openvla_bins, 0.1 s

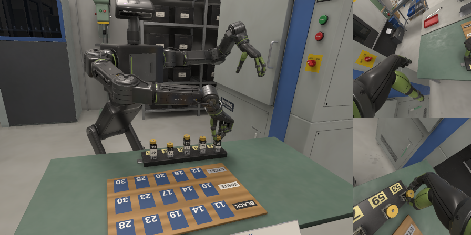R 176 81 927, -4 94 34, 73 -20 65, 18, tips 15 30 124, 24 63 126, 6 64 125, -10 41 58, -22 41 53. L 348 -218 1049, -4 94 34, -71 -26 65, 96, tips 15 12 123, 21 -106 124, 4 -106 125, -13 -107 122, -28 -104 102. Base. Camera 480, 3 -94 -34

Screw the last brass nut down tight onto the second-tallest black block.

128 128 128 127 154 138 9 128 127 129 128 128 128 129 129 128 128 129 127 128 128 128 128 128 128 128 128 128 255 128 128 128 128 128 128 128 128 128 128 128 128 128 128 128 128 128 128
